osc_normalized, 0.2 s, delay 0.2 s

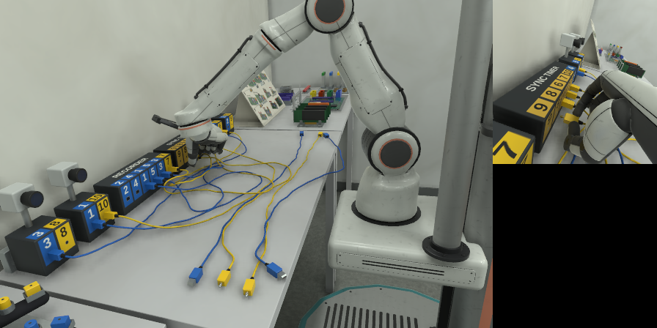R 651 -84 32, 39 -25 -88, -3 -96 26, 1, tips 24 50 154, 26 81 156, 9 64 89, -14 61 80, -31 59 72. Base. Camera 86 891 429, 35 -87 -36, -94 -34 -8

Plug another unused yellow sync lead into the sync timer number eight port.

[0.000, 0.000, 0.000, 0.000, 0.000, 0.000, 1.00, 0.000, 0.000, 0.000, 0.000, 0.000, 0.000, 0.000, 0.000, 0.000, 0.000, 0.000, 0.000, 0.000, 0.000, 0.000, 0.000, 0.000, 0.000]
